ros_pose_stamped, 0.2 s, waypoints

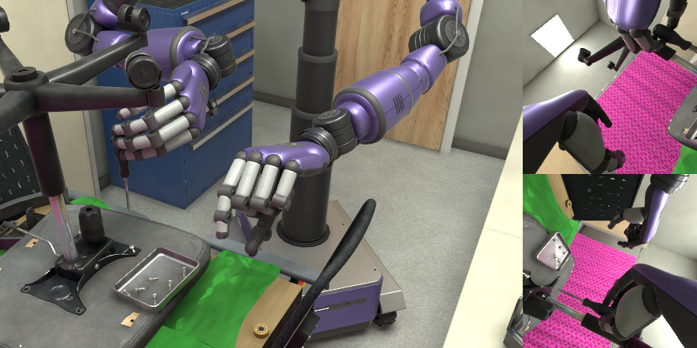R 536 -651 1022, 18 -94 -28, 98 17 5, 26, tips 26 55 218, 37 107 219, 7 107 218, -21 102 213, -48 106 191. L 811 -475 945, 55 -51 -66, -26 64 -72, 45, tips 27 -33 218, 27 -131 220, 11 -76 130, -17 -70 116, -37 -68 104. Camera 1647 -705 1605, -81 26 -52, 29 96 2
right_pose: {position: {x: 0.5362, y: -0.6510, z: 1.0219}, orientation: {x: 0.526, y: 0.603, z: -0.371, w: 0.471}}
right_gripper: {position: 0.0255}
right_thumb: {thumb_x: 0.0264, thumb_y: 0.0551, thumb_z: 0.2178}
right_index: {index_x: 0.0370, index_y: 0.1066, index_z: 0.2193}
right_middle: {middle_x: 0.0066, middle_y: 0.1072, middle_z: 0.2185}
right_ring: {ring_x: -0.0214, ring_y: 0.1022, ring_z: 0.2128}
right_little: {little_x: -0.0477, little_y: 0.1056, little_z: 0.1914}
left_pose: {position: {x: 0.8114, y: -0.4749, z: 0.9454}, orientation: {x: -0.238, y: 0.878, z: -0.353, w: 0.219}}
left_gripper: {position: 0.0447}
left_thumb: {thumb_x: 0.0266, thumb_y: -0.0328, thumb_z: 0.2179}
left_index: {index_x: 0.0267, index_y: -0.1315, index_z: 0.2197}
left_middle: {middle_x: 0.0106, middle_y: -0.0759, middle_z: 0.1297}
left_ring: {ring_x: -0.0174, ring_y: -0.0705, ring_z: 0.1157}
left_little: {little_x: -0.0370, little_y: -0.0678, little_z: 0.1043}

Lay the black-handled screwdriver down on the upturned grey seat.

right_pose: {position: {x: 0.5287, y: -0.6493, z: 1.0110}, orientation: {x: 0.553, y: 0.604, z: -0.353, w: 0.452}}
right_gripper: {position: 0.0108}
right_thumb: {thumb_x: 0.0296, thumb_y: 0.0822, thumb_z: 0.2098}
right_index: {index_x: 0.0357, index_y: 0.0868, index_z: 0.2125}
right_middle: {middle_x: 0.0070, middle_y: 0.0996, middle_z: 0.2150}
left_pose: {position: {x: 0.8118, y: -0.4750, z: 0.9452}, orientation: {x: -0.238, y: 0.878, z: -0.352, w: 0.219}}
left_thumb: {thumb_x: 0.0266, thumb_y: -0.0327, thumb_z: 0.2178}
left_index: {index_x: 0.0265, index_y: -0.1311, index_z: 0.2196}
left_middle: {middle_x: 0.0106, middle_y: -0.0759, middle_z: 0.1293}
left_ring: {ring_x: -0.0176, ring_y: -0.0712, ring_z: 0.1153}
left_little: {little_x: -0.0367, little_y: -0.0683, little_z: 0.1039}
